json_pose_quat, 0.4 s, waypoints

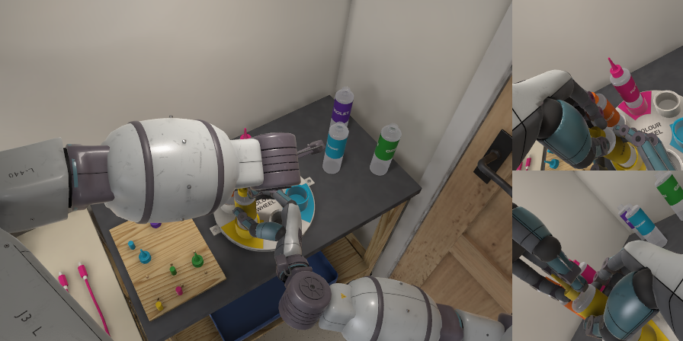R 631 150 935, 72 66 -20, 67 -74 0, 39, tips 22 30 153, 34 88 154, 9 89 154. L 641 153 990, -1 -1 -100, -89 -45 1, 14, tips 24 -42 152, 33 -73 153, 8 -79 154. Base. Camera 129 215 1757, 58 -10 -81, -18 -98 -1
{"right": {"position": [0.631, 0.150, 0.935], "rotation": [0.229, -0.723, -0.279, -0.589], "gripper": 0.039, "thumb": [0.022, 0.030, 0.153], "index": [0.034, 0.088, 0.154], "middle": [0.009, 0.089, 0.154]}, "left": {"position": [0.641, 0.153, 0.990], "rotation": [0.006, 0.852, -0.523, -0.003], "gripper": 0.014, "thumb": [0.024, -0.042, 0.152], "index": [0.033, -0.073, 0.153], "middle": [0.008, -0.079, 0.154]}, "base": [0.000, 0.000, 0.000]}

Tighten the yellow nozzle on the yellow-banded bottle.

{"right": {"position": [0.631, 0.149, 0.936], "rotation": [0.229, -0.723, -0.278, -0.589], "gripper": 0.023, "thumb": [0.025, 0.065, 0.141], "index": [0.032, 0.071, 0.149], "middle": [0.008, 0.072, 0.148]}, "left": {"position": [0.638, 0.154, 0.990], "rotation": [0.010, 0.604, -0.797, 0.002], "gripper": 0.000, "thumb": [0.024, -0.072, 0.139], "index": [0.031, -0.062, 0.148], "middle": [0.008, -0.061, 0.146]}}
